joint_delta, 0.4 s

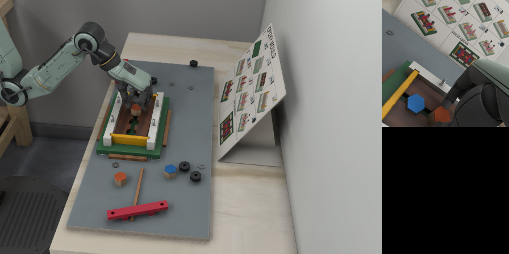R joints 13 10 127 5 -100 -6, 562 -72 84, 0 0 -100, 100 -7 0, 14, tips 20 33 149, 20 78 150, 8 54 76, -13 51 68. Torso joints 631. Base. Camera 681 -1146 892, 4 77 -64, 100 0 7

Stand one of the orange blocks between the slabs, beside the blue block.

R499495494500511499486t501512497i501489497m500499501r500500500 B500500500
